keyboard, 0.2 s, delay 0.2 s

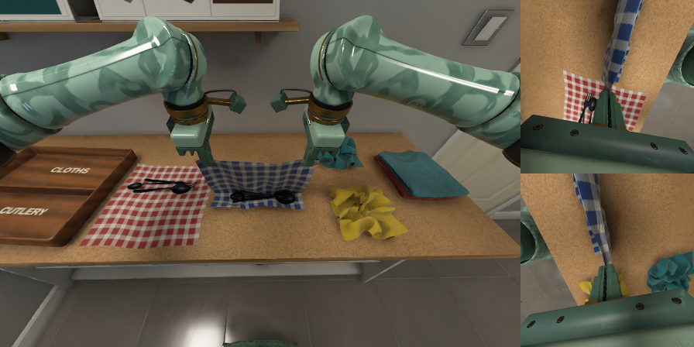R 113 268 305, -2 99 13, 1 -13 99, 2. L -123 269 306, 0 99 13, 0 13 -99, 2. Base. Head 0 46. Camera 1266, 0 72 70, 100 0 0

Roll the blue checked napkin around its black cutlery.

R> a1 f14 s24 i2 L> a1 f13 s24 i2
